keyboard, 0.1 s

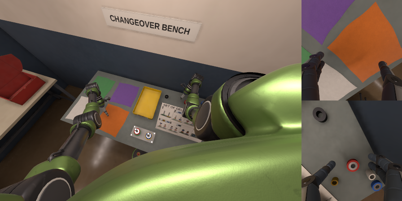R 340 873 520, 4 99 13, 69 -12 71, 78, tips 0 -48 145, 12 47 147, -12 47 147. L -416 858 377, 0 100 0, 37 0 -93, 126, tips 0 75 145, 12 -74 147, -12 -74 147. Base. Head -22 62. Camera 981, 0 88 47, 100 0 0

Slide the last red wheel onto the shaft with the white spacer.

R> d12 f3 s4 k1 q2
